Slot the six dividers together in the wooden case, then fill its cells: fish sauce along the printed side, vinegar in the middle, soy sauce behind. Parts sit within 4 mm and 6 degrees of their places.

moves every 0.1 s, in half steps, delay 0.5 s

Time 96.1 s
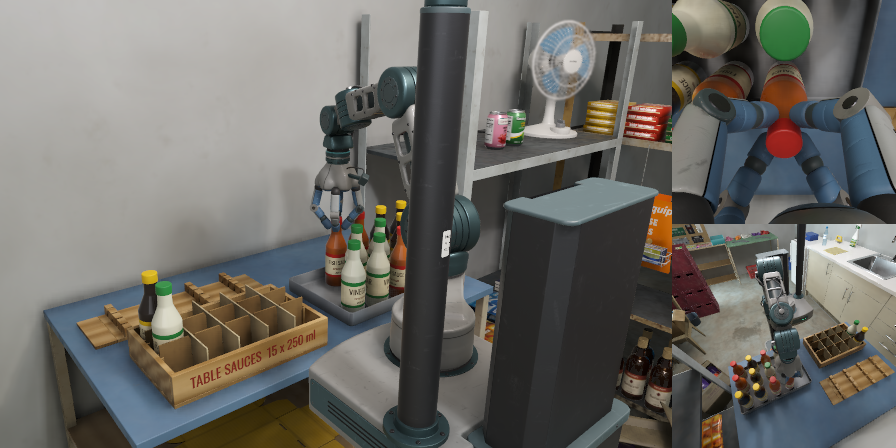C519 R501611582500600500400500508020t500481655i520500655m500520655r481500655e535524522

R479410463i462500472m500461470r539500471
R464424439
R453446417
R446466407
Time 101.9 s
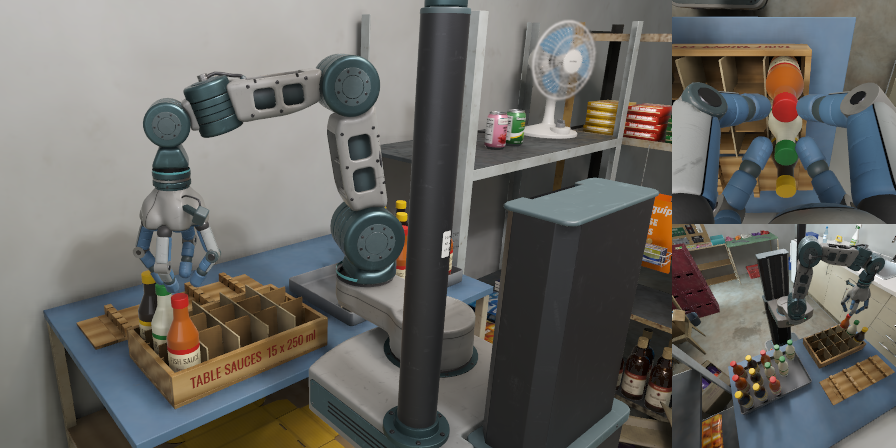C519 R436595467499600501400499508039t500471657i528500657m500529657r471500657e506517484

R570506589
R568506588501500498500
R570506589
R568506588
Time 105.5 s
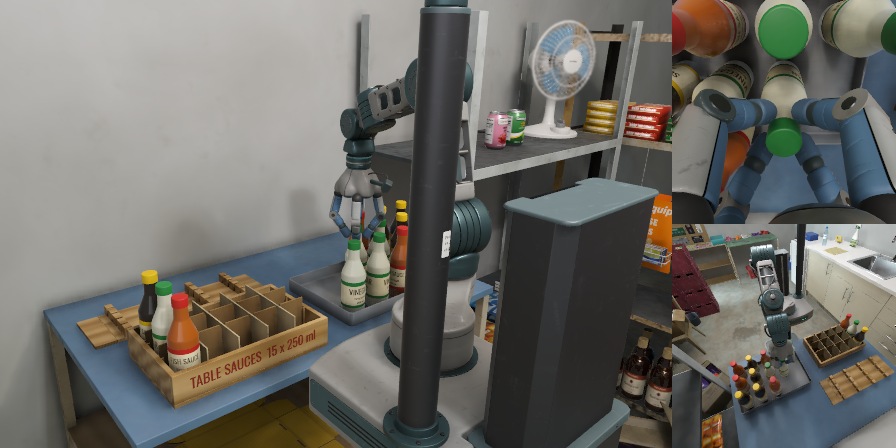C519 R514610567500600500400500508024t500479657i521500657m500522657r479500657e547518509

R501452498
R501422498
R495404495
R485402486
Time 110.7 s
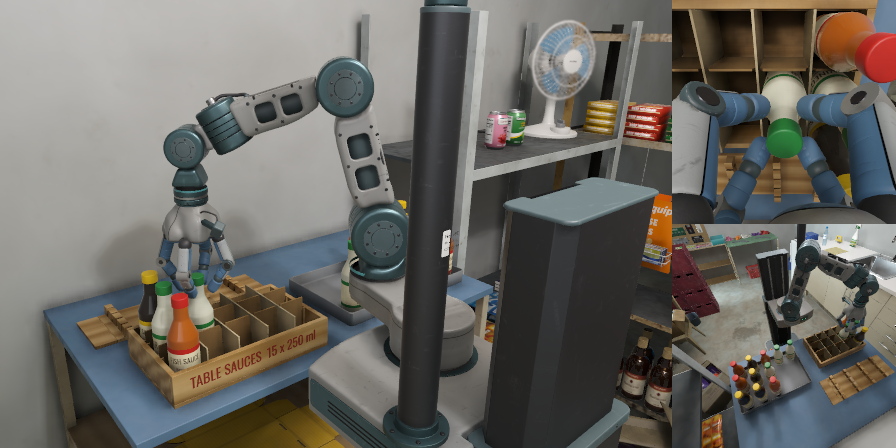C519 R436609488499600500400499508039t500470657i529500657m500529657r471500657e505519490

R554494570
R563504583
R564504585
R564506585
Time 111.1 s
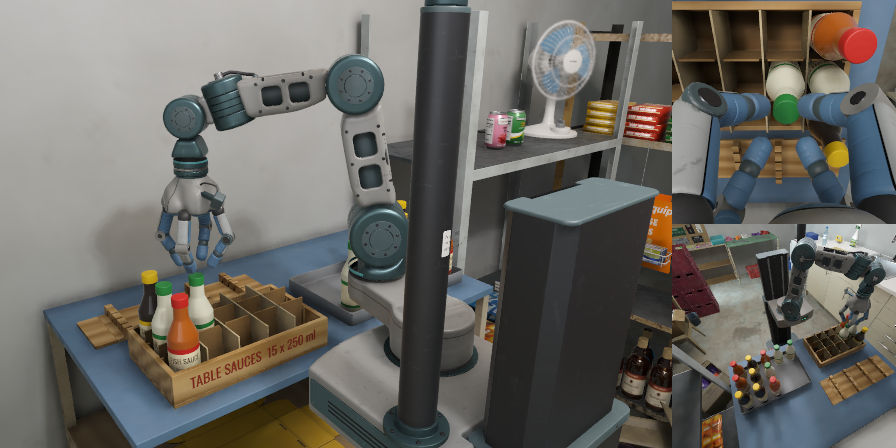C519 R437596489499600500400499508040t500471657i529500657m500530658r470500658e509517490

R564506587e544502520
R564506587
R566504586
R564504585
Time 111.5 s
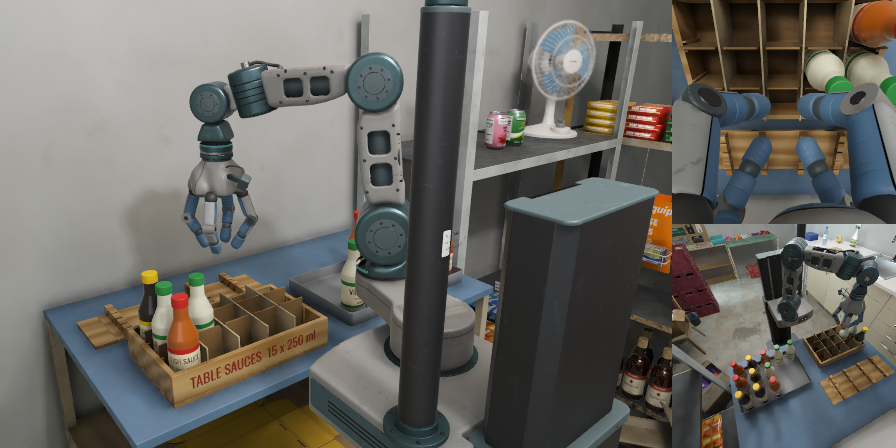C519 R446592501499600500400499508040t500471657i529500657m500530658r470500658e519517494

R564506585
R564506587
R564506587
R564506587
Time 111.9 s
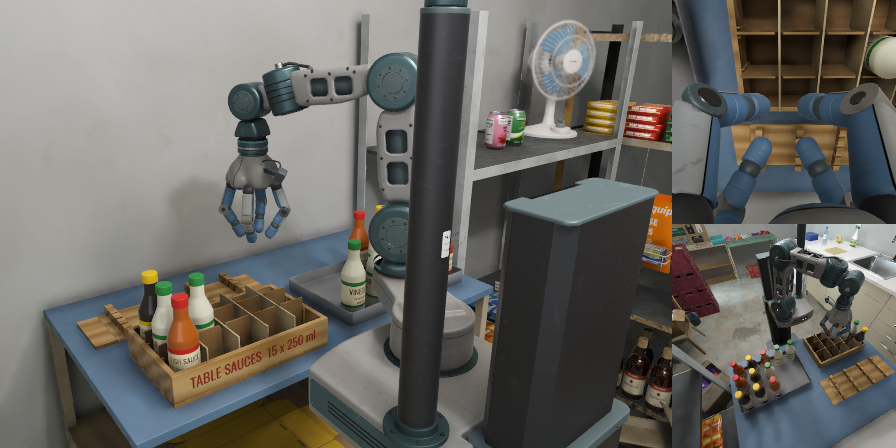C519 R462594522499600500400499508040t500471657i529500657m500530658r470500658e529517498

R564506585
R564506585
R564506585
R564506587
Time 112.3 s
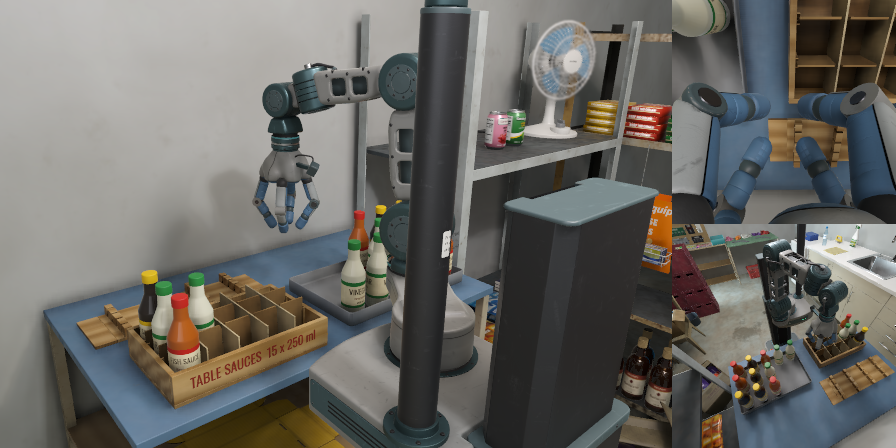C519 R476595540499600500400499508040t500471657i529500657m500530658r470500658e535517500

R564506587
R564506585
R564504585
R560504580
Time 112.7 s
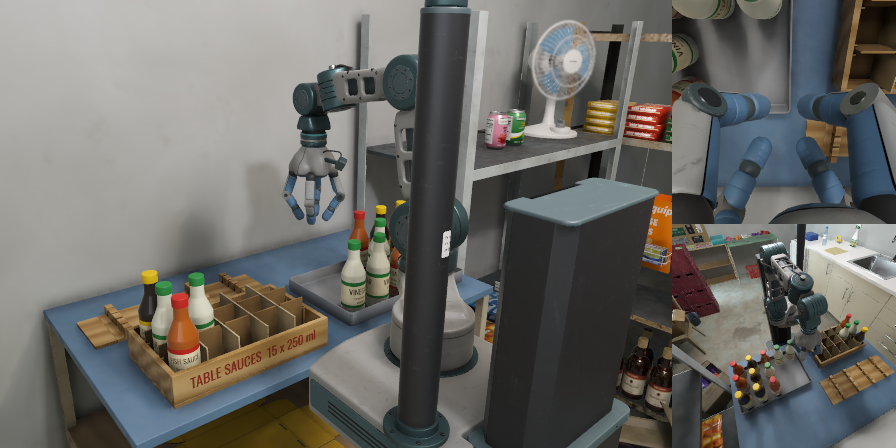C519 R490596559499600499400499508040t500471657i529500657m500530658r470500658e537518506

R553506572
R538504553502500499500
R522502533
R509500515
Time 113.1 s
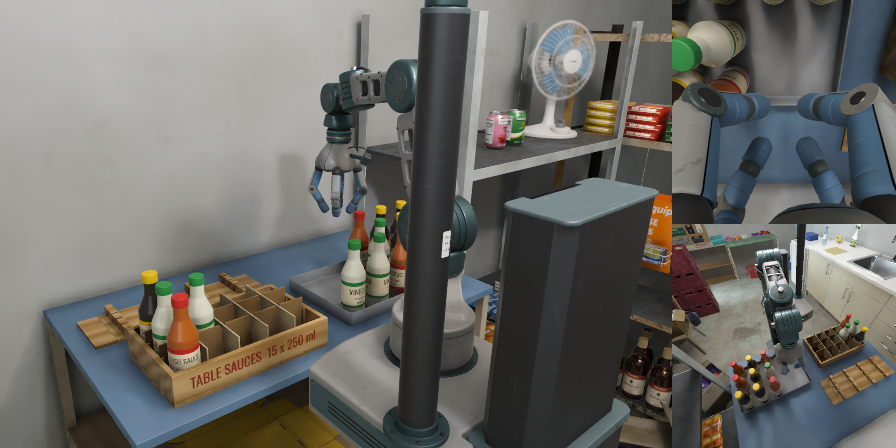C519 R504597577499600499400499508040t500471657i529500657m500530658r470500658e538520515

hold
hold
hold
hold
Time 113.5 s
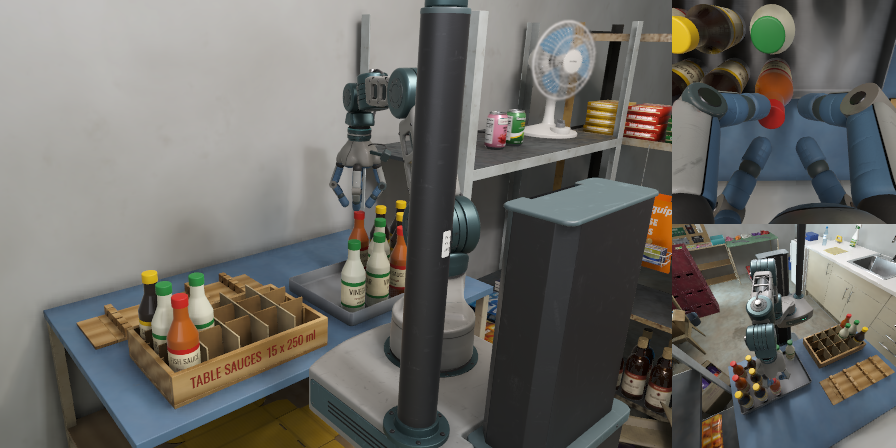C519 R515599592500600499400500508040t500471657i529500657m500530658r470500658e540524525

R498516499
R498534499
R498550499
R500552500t500506500i494500500m500494500r506500500
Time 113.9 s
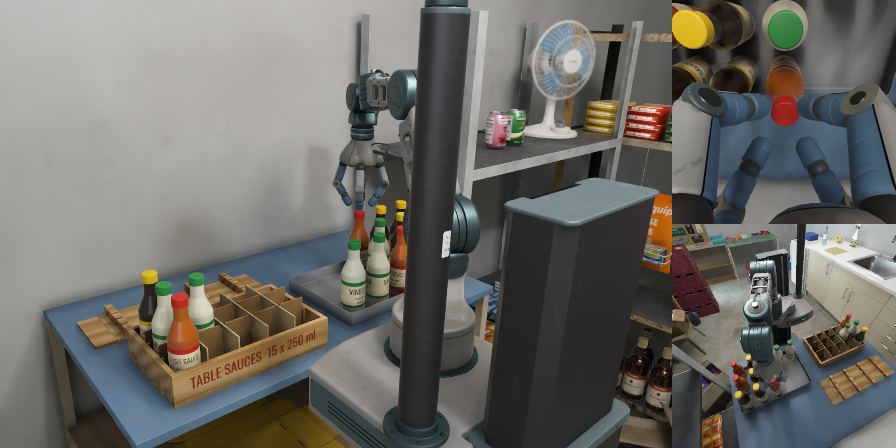C519 R516599594500600500400500508040t500471657i529500657m500530658r470500658e540525527

R501538498t500504499i496500498m500495498r505500498e506508510
R501518498t500512494i480500491m500480491r520500491
R502506501500500500500t500504500i496500500m500495500r505500500
Rt500498502i505500502m500504502r496500502
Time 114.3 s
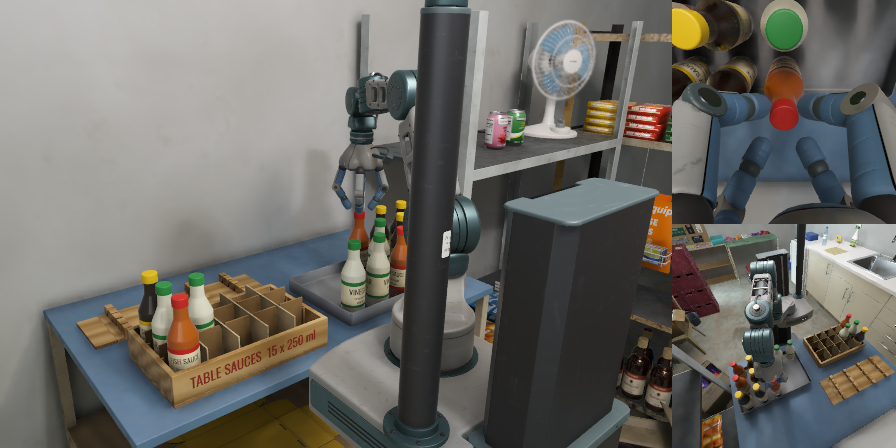C519 R516602594500600500400500508040t500471657i529500657m500530658r470500658e540525527

Rt500507497i488500494m500488494r513500494
Rt500519489i470500481m500470481r530500481
Rt500529482i458500470m500458469r542500469
R499494498t500526484i461500472m500461472r539500471
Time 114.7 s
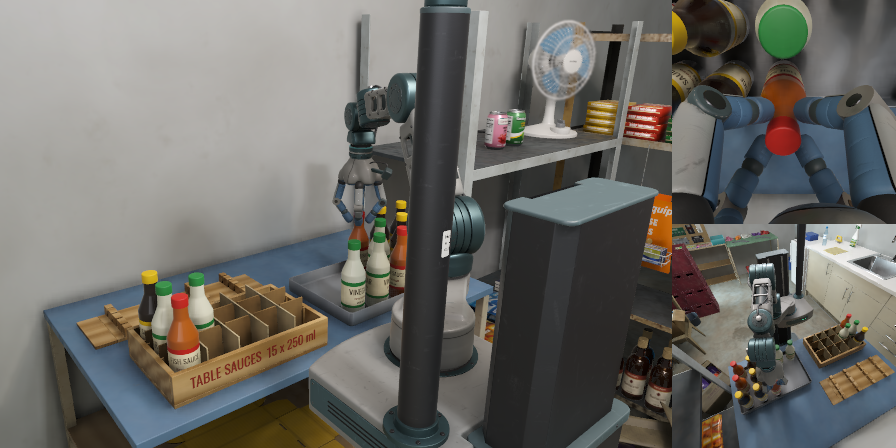C519 R516610594500600500400500508027t500477656i522500655m500522655r477500656e540527529

R501482498t500525485
R500466500
R497440497
R493418488
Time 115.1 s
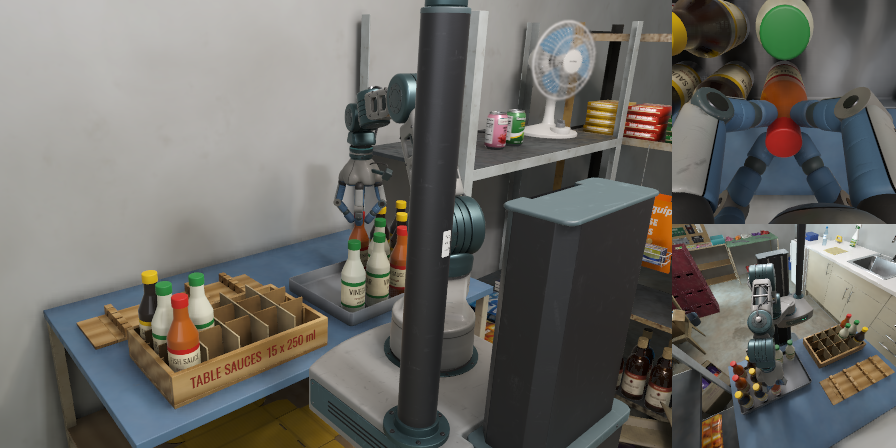C519 R516611594500600500400500508021t500480655i520500655m500519655r480500655e540527529

R481412468
R469422446
R457444427
R450464415
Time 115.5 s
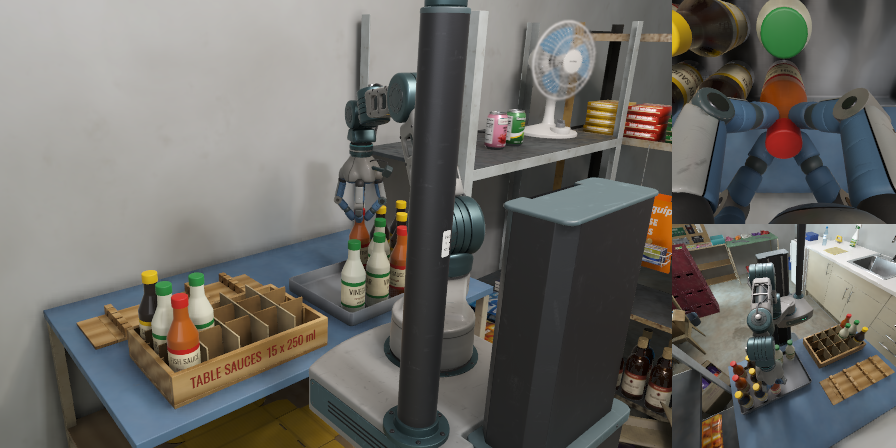C519 R516608594500600500400500508019t500481654i519500654m500518655r481500655e540526528

R448480408
R446490407
R444496405
R444496407
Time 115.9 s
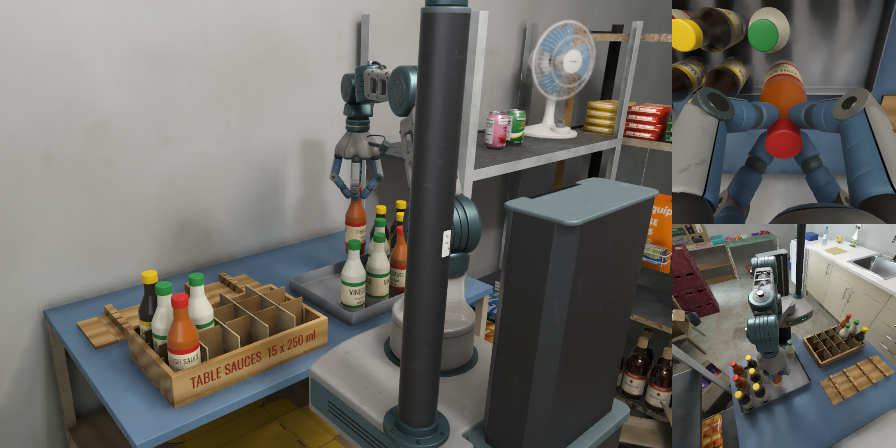C519 R512591588500600500400500508019t500481654i519500655m500518655r481500655e540522521

R446496407
R446498407
R444498405e506498477
R444498405
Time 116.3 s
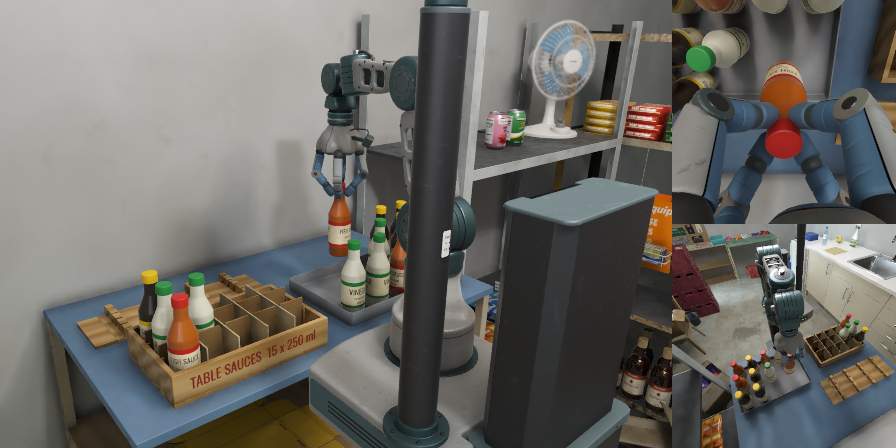C519 R501586569500600501400500508019t500481654i519500655m500518655r481500655e540518508

R446498407
R444498407
R444498407
R446498405
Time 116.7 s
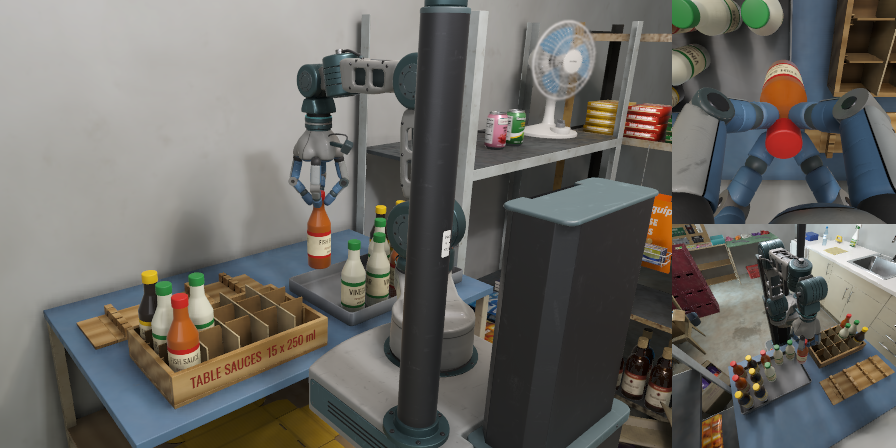C519 R490586549500600501400500508019t500481654i519500655m500518655r481500655e541516498

R446498405
R444496407
R444496407
R446498407
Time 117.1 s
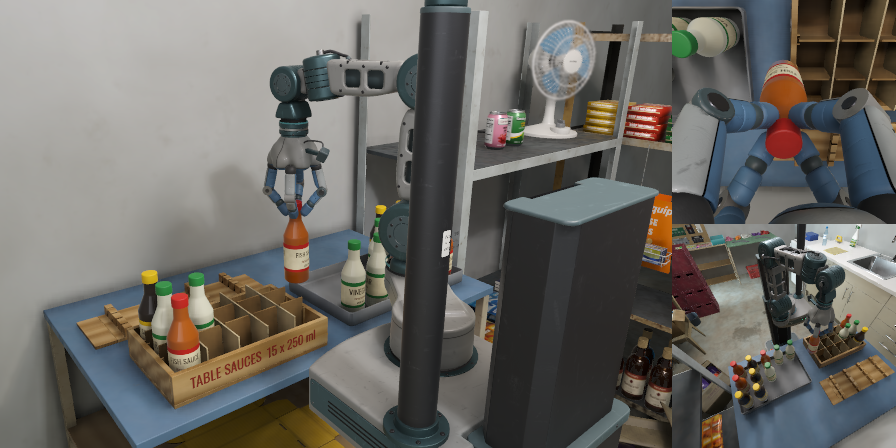C519 R478586529500600501400500508019t500481654i519500655m500518655r481500655e541516495

R446498407
R445498409
R448498414
R454498422
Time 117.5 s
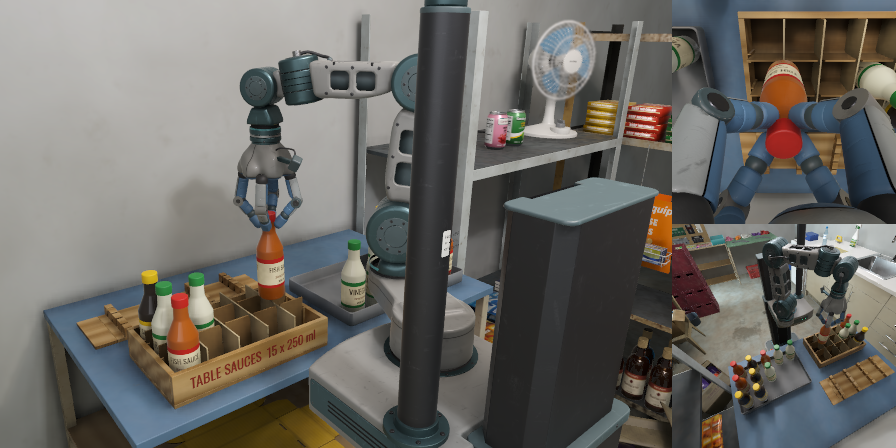C519 R466586509501600501400500508019t500481654i519500655m500518655r481500655e536517494

R468496442
R481496464
R491496485
hold
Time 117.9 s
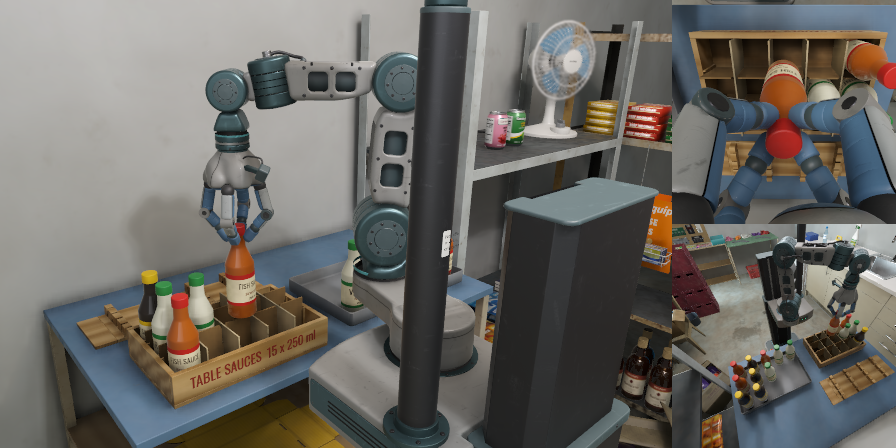C519 R454586489501600501400501508019t500481654i519500655m500518655r481500655e526516492

hold
hold
hold
R502508501499500502500
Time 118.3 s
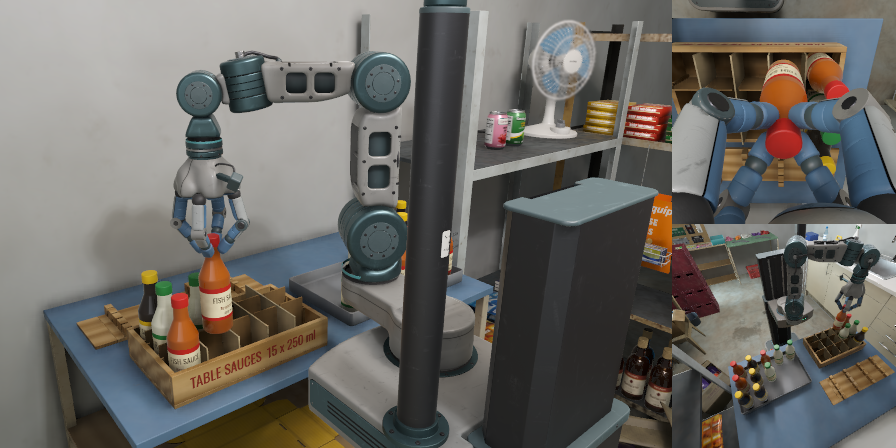C519 R447586476501600501400501508019t500481654i519500655m500518655r481500655e518516489

R501520502
R502524501499500502500t500524486i462499471m500462471
R500526500
R500540500
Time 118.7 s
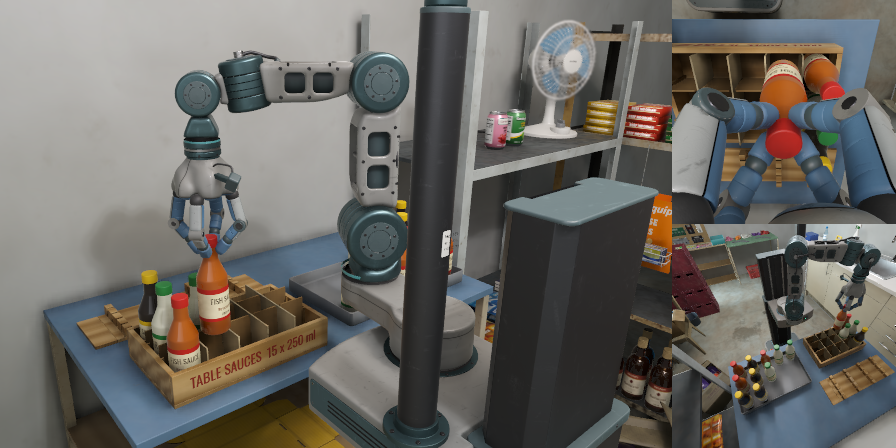C519 R446586476500600500400500508019t500481654i519500655m500518655r481500655e517516488

R500558500
R500566500
R502564501
R502548501
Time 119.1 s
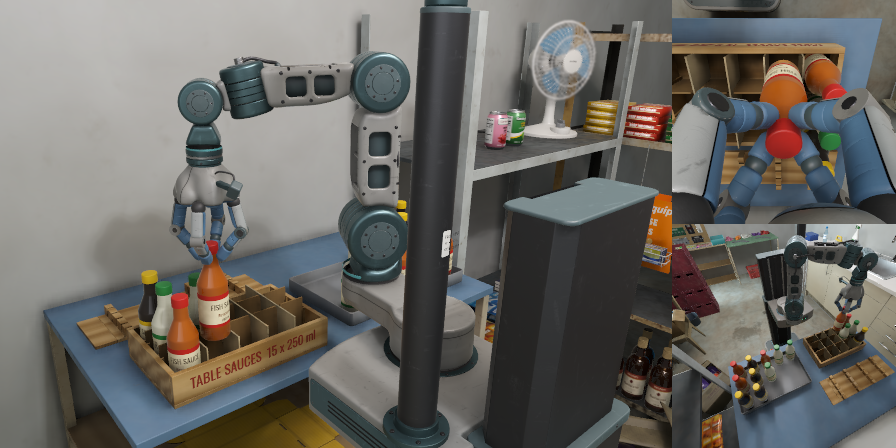C519 R447590476499600500400499508019t500481654i519500655m500518655r481500655e518516489

R502532501t500518490i469499480m500470479r530499480
R500516500t500506497i489500494m500489494r511500494
R500506500t500499500i501500500m500501500r499500500
Rt500497500i503500500m500503500r497500500
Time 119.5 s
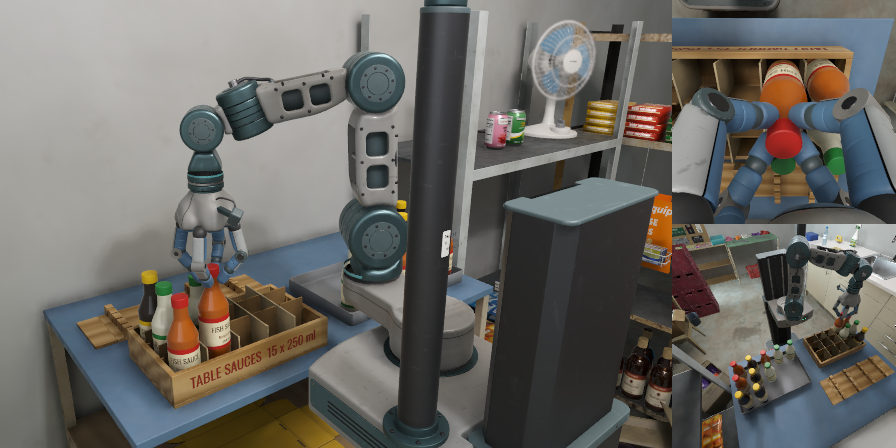C519 R446602476499600500400499508019t500481654i519500655m500518655r481500655e515516488

Rt500497500i503500500m500503500r497500500
hold
hold
R500486500
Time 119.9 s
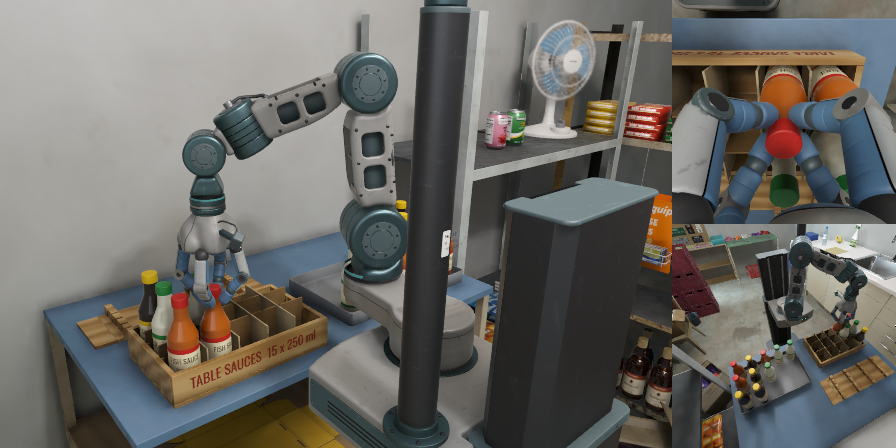C519 R447610476499600500400499508020t500480654i519500655m500519655r481500655e512517488

R500466500
R502438501t500499500i501500500m500503500r498500500
R505420503i501500500
R516428517t500498501i502500501m500503501r497500501
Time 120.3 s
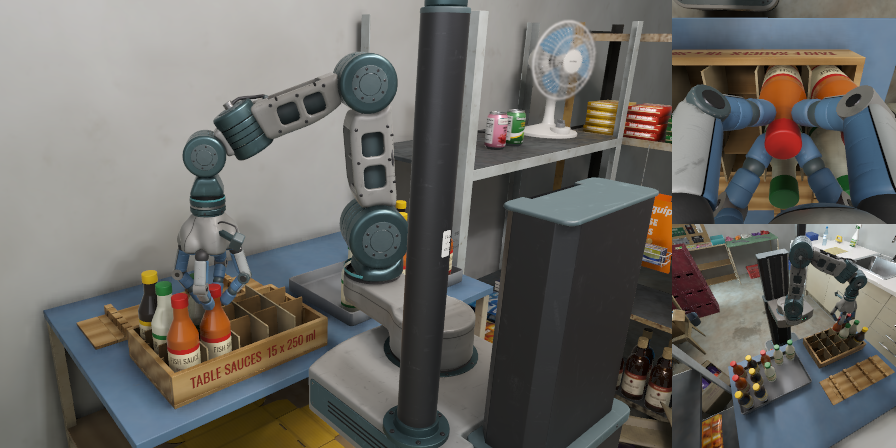C519 R446610476499600500400499508027t500477655i523500655m500522655r478500655e512517488

R533450531t500497502i503500502m500503502r496500502
R554476554t500496502i504500502m500503502r496500502
R573496569i504500501m500503501
R582506575t500498501i503500501r498500501e581504521
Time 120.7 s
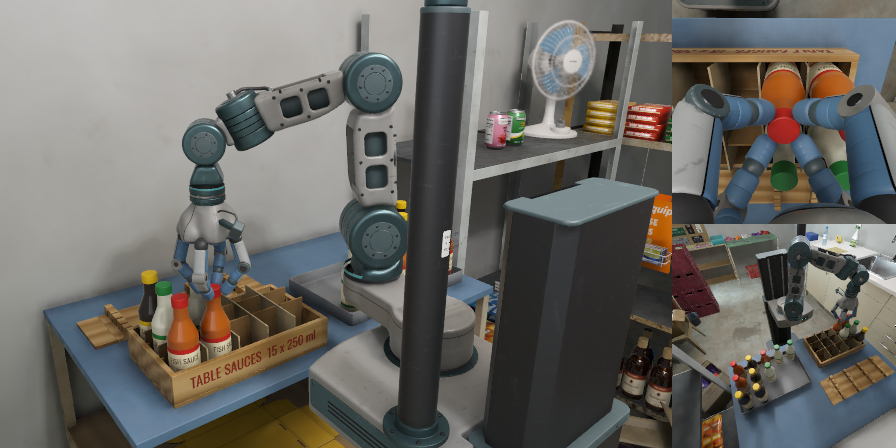C519 R447603476499600500400499508028t500476655i524500655m500523655r477500655e515516489

R583506578501500498500
R583506578r498500500
R583506578t500499500m500501500r499500500
R583506578
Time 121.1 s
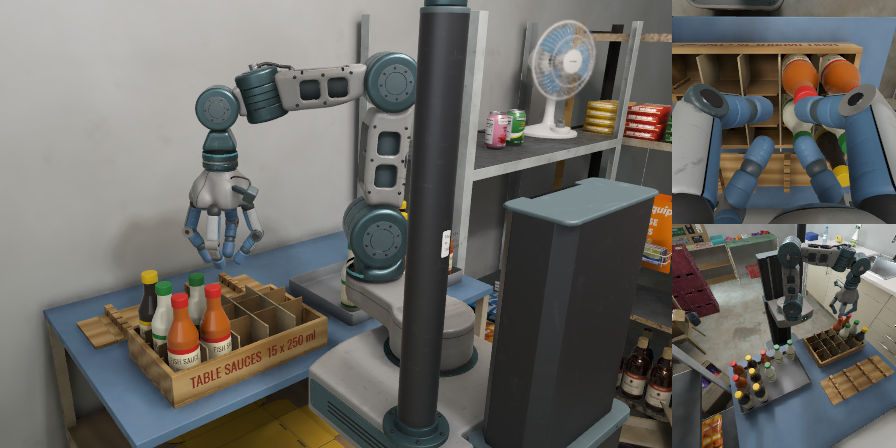C519 R453592482498600500400498508035t500473656i526500657m500527657r473500657e525516491

R583506578
R581506577
R581506577
R583506578
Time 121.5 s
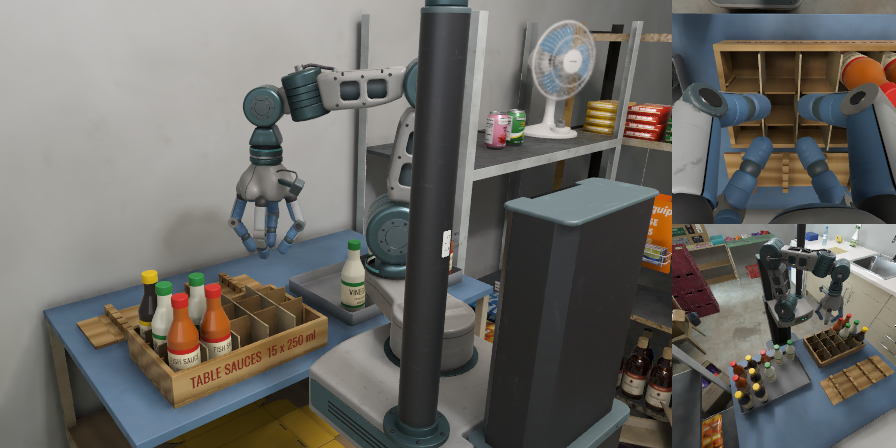C519 R471593499499600500400499508039t500471657i529500657m500529657r471500657e543518494

R583506578
R581506577
R581506579
R581506579
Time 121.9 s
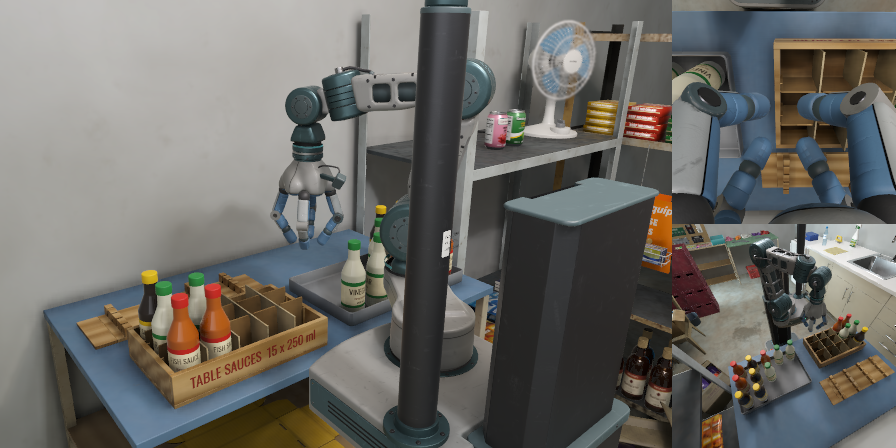C519 R489595516499600499400499508041t500470657i529500657m500530657r471500657e556519490

R583506580
R583506580
R581506579
R575506576503500497500
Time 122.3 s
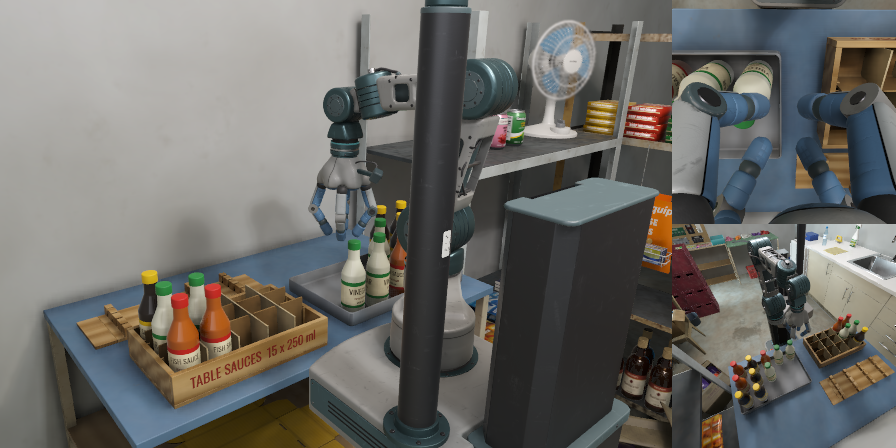C519 R507596532499600499400499508041t500470657i529500657m500530657r471500657e561518485

R569504568
R551504551
R533502533
R514500516
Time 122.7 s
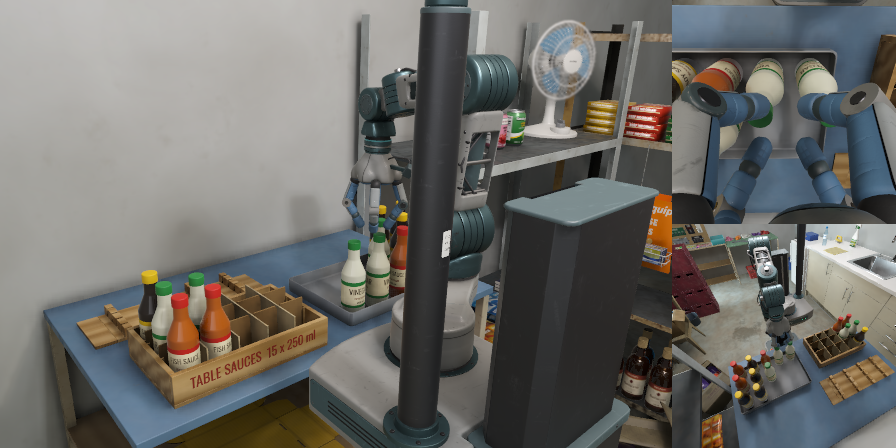C519 R525597549499600499400499508041t500470657i529500657m500530657r471500657e560517488

hold
hold
hold
hold
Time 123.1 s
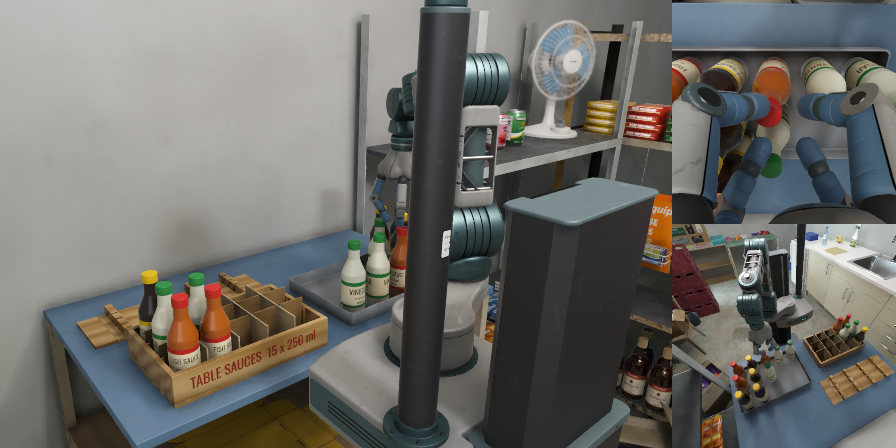C519 R540599563500600499400500508041t500470657i529500657m500530657r471500657e560516496

R498518499500502500500
R498536499
R499548502
R500552500t500506500i494500500m500495500r505500500e504502518
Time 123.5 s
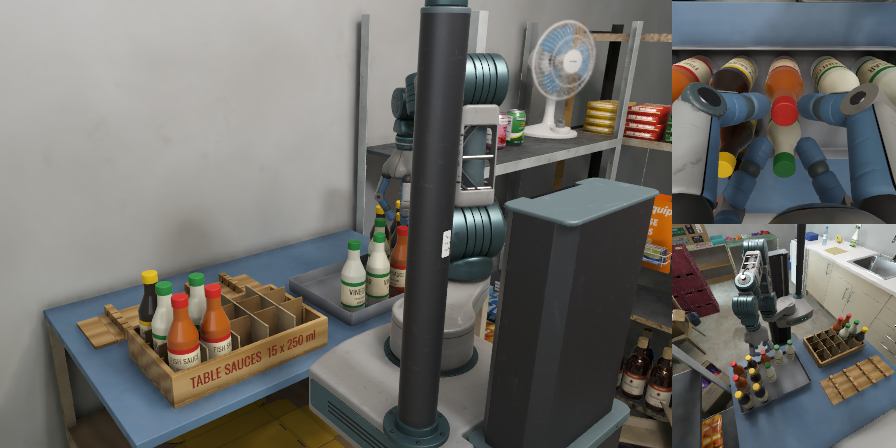C519 R542599565500600500400500508041t500470657i529500657m500530657r471500657e560517497

R501538498t500512500i489500500m500489500r511500500
R500518500m500489500
Rt500507497i488500495m500489496r512500496
Rt500515491i475500485m500476486r525500486
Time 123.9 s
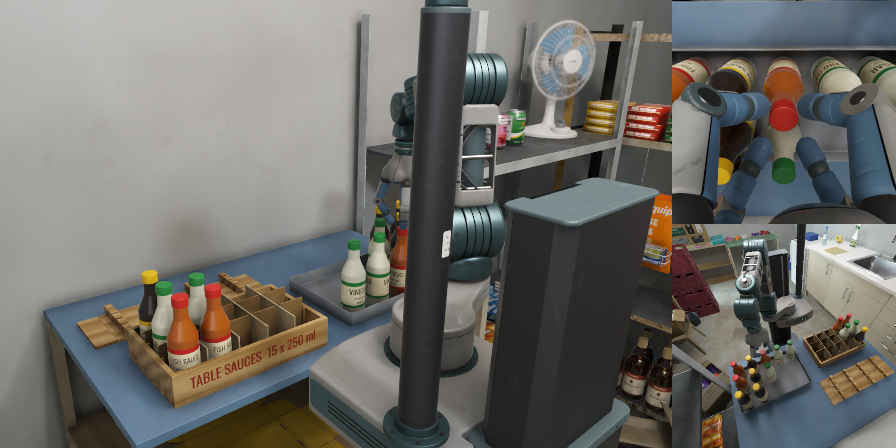C519 R541602565500600500400500508041t500470657i529500657m500530657r471500657e559517498

R500500500t500522486i466500476m500467477r533500477
Rt500522486i466500476m500467477r534500476
Rt500525484i462500471m500463472r538500471
R500494500t500526484i460500470m500462471r539500470
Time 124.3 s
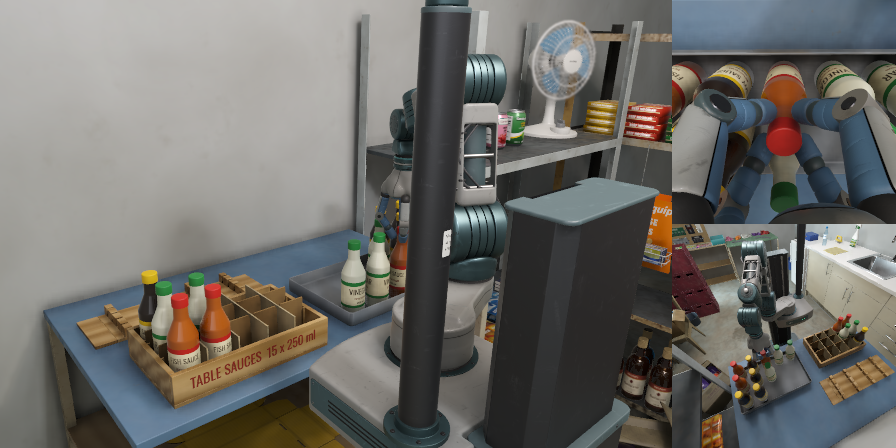C519 R541610565500600500400500508024t500479658i521500658m500522657r478500658e560517501

R500484500t500526483i460500469m500461470r539500469
R500468500
R500440500
R500412500
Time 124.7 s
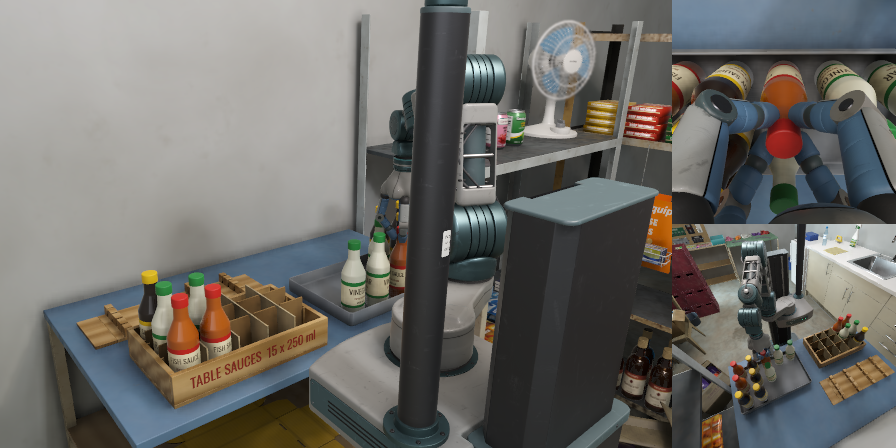C519 R541611565500600500400500508019t500481656i519500656m500519656r481500656e560517501

R501396498
R500390500
R500388500
R500390500
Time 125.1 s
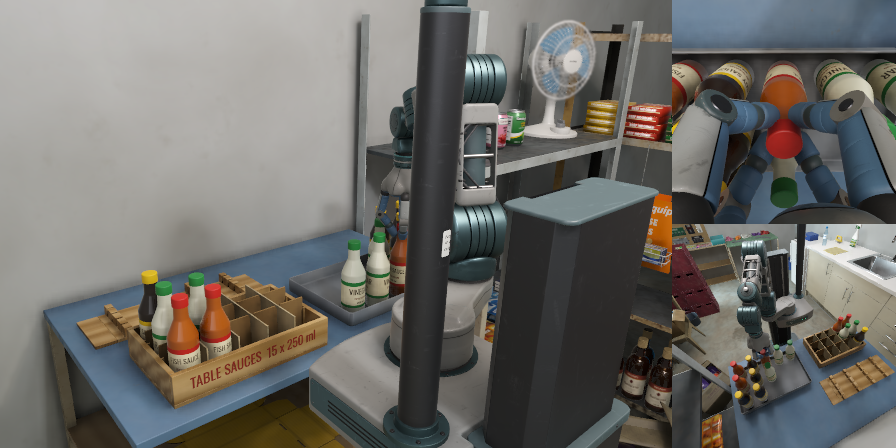C519 R541608565500600500400500508019t500482655i519500656m500519656r481500656e560517500

R495396495
R488406489
R472436474
R453466457
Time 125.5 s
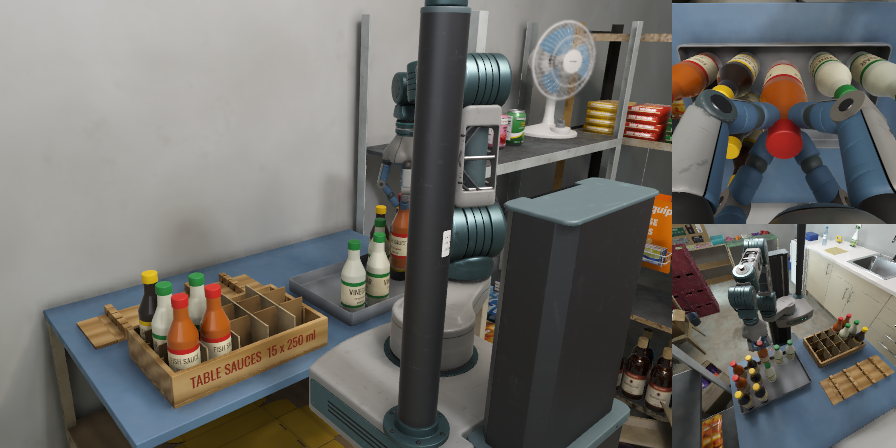C519 R541587565500600500400500509019t500482655i519500656m500519656r481500656e560516495

R435486440
R426492429
R421496423e506504470
R421498423
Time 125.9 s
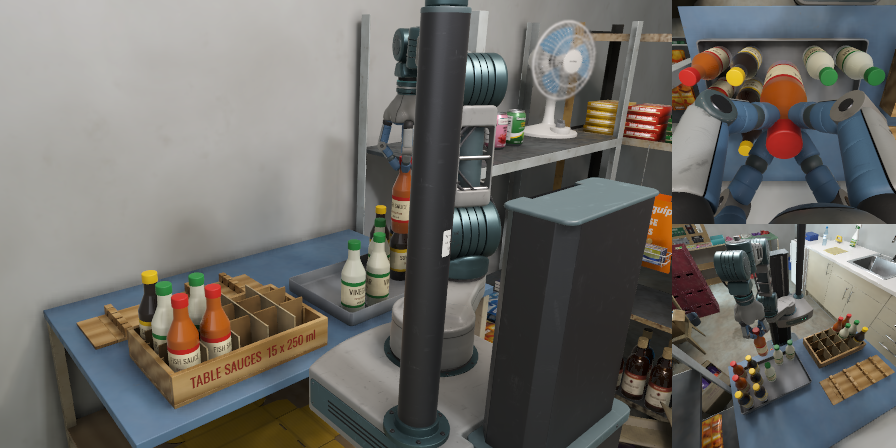C519 R540565564500600500400500509019t500482655i519500656m500519656r481500656e558516495

R422498426
R420498425
R418498425
R421496423t500525484m500461469
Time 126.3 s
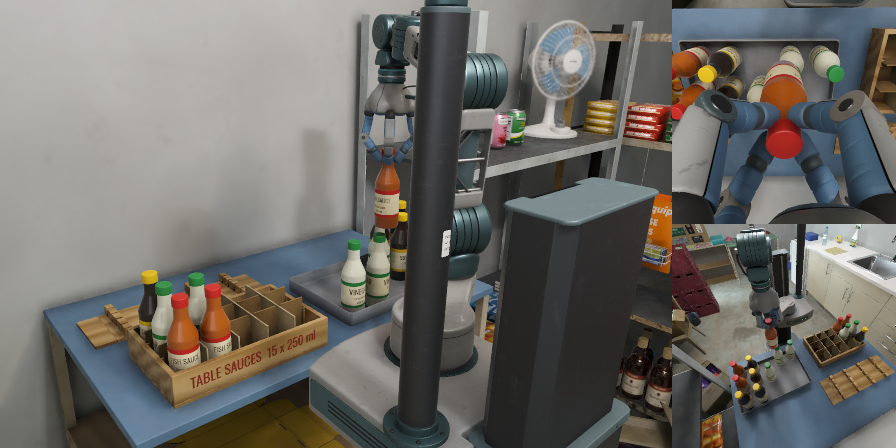C519 R528561552500600500400500509019t500482655i519500656m500519656r481500656e557517489

R421496423
R419498423
R418498425
R418498425
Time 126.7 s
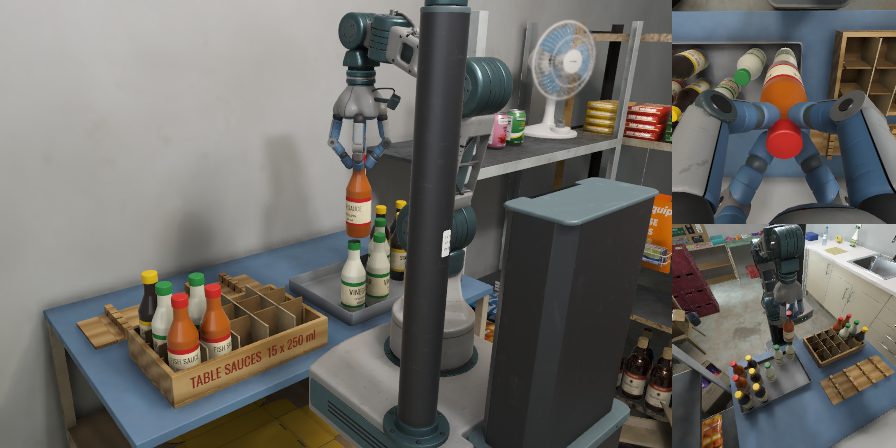C519 R511561536501600501400500509019t500482655i519500656m500519656r481500656e557518485

R419500423
R419504423
R420514425
R424528428
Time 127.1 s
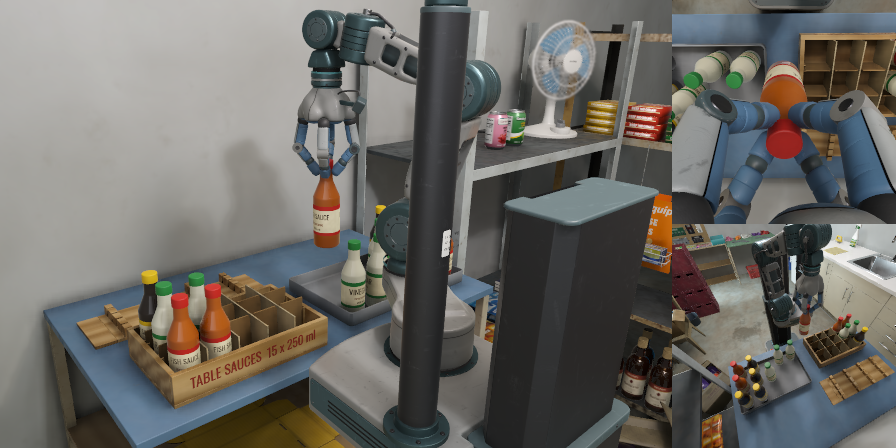C519 R494561519501600501400500509019t500482655i519500656m500519656r481500656e554519487

R432548435
R440564445
R457576460
R474578474
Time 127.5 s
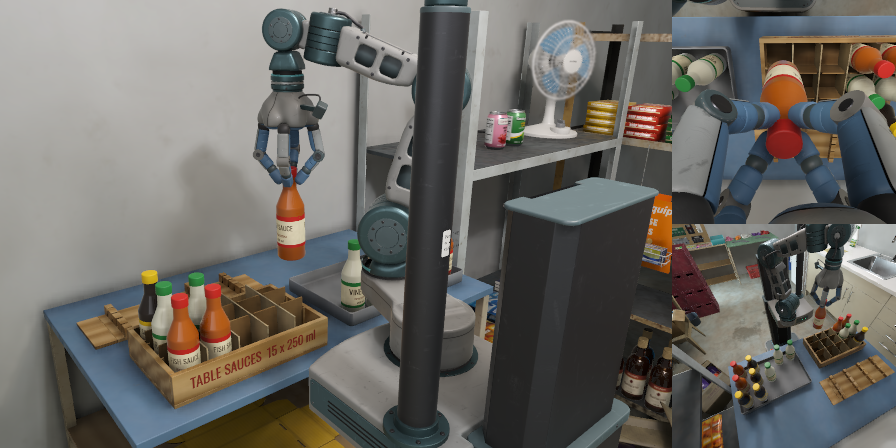C519 R477562503501600501400501509019t500482655i519500656m500519656r481500656e544519490

R488562489
R495538497
R498518499i460499469r540499469
R500504500
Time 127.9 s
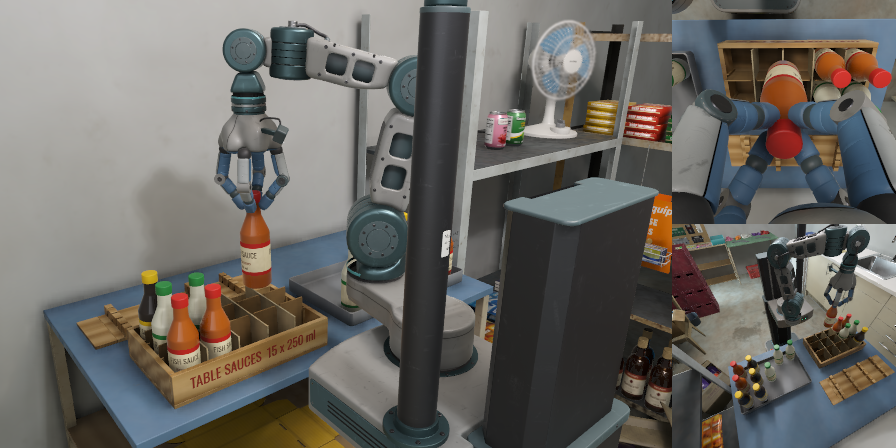C519 R462572489501600500400501509019t500482655i519500656m500519656r481500656e533518490

hold
hold
R501506502499500502500
R501516502
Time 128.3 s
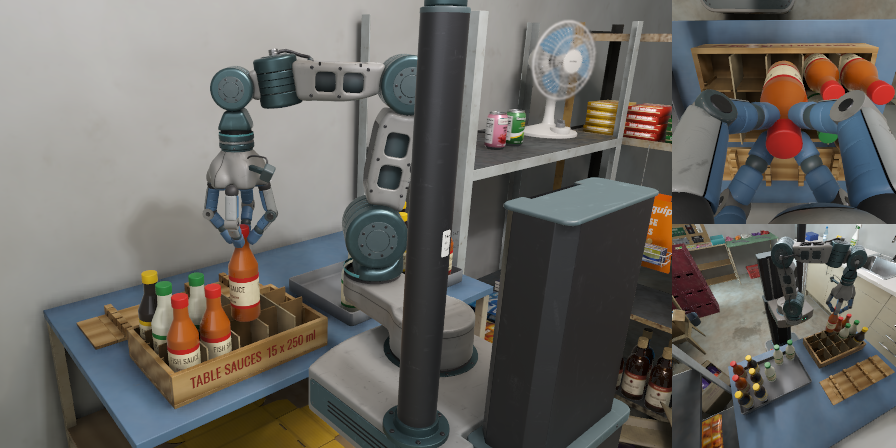C519 R459585486501600500400501509019t500482655i519500656m500519656r481500656e530517490

R501522502499500502500
R500526500
R500540500t500524485i460499469r540499469
R500556500i460499469r540499469
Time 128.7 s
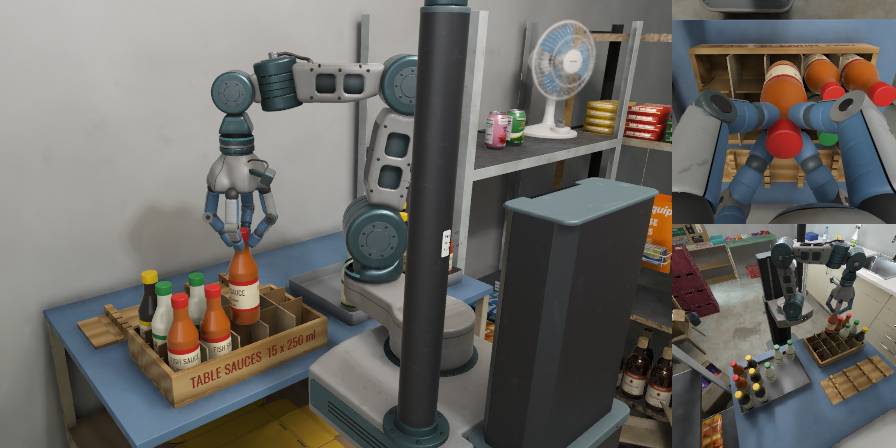C519 R459586486500600500400500508019t500482655i519500656m500519656r481500656e531517490

R502564501i460499469r540499469
R502562501i460499469r540499469
R502548501i460499469r540499469
R500534500t500519489i468499478m500469478r532499478
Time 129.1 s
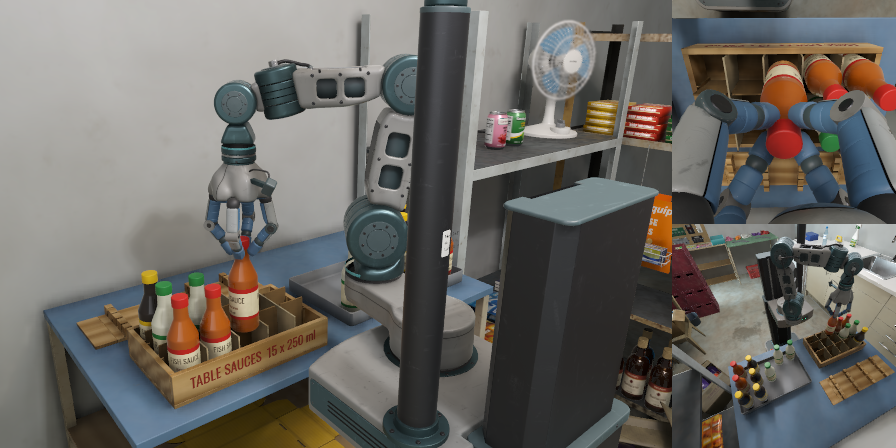C519 R459591486499600500400499508019t500482655i519500656m500519656r481500656e531517490

R500518500t500507497i488500494m500488494r512500494
R500506500t500499500i501500500m500501500r499500500
Rt500497500i503500500m500503500r497500500
Rt500495500i505500500m500505500r495500500
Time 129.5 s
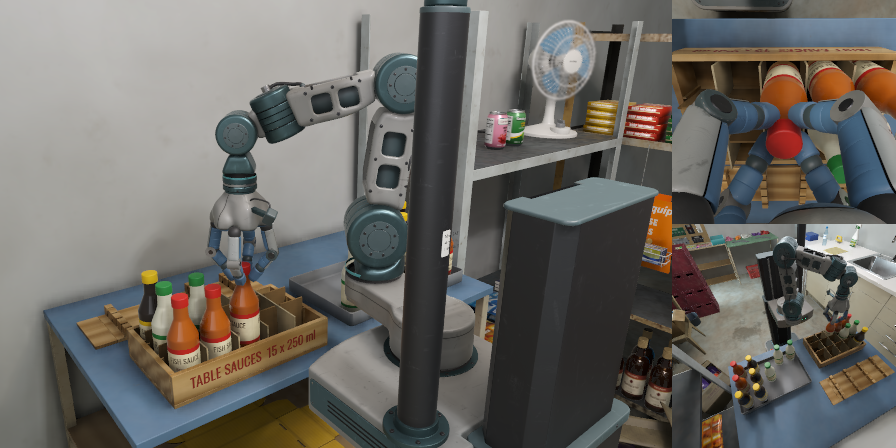C519 R459605486499600500400499508019t500482655i519500656m500519656r481500656e528517490

Rt500492500i508500500m500508500r492500500
Rt500492501i508500501m500507501r492500501
R502498501t500495501i505500501r495500501
R502486501t500498501m500502501
